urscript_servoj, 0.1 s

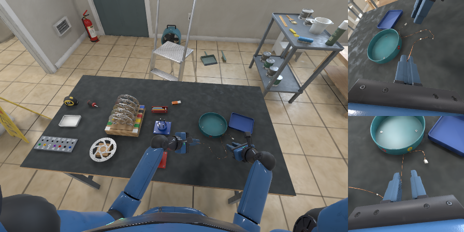R joints 27 -12 113 31 -73 128, 469 -290 857, 62 24 -74, 38 -92 3, 24. L joints -25 -2 104 40 -60 94, 466 -98 899, 34 -76 -55, -86 -2 -50, 2. Torso joints 695. Base. Camera 103 3 1611, 59 2 -81, 4 -100 0
servoj([0.4706, -0.2076, 1.9786, 0.5434, -1.2743, 2.2408]) # right
rq_move(190) # right
servoj([-0.4327, -0.0383, 1.8108, 0.6898, -1.0405, 1.6489]) # left
rq_move(249) # left
set_torso([0.695])
set_base([0.000, 0.000, 0.0000])

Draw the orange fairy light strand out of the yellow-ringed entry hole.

servoj([0.4451, -0.0996, 1.9215, 0.5103, -1.4129, 2.1825]) # right
servoj([-0.4324, -0.0389, 1.8117, 0.6904, -1.0408, 1.6484]) # left
rq_move(254) # left
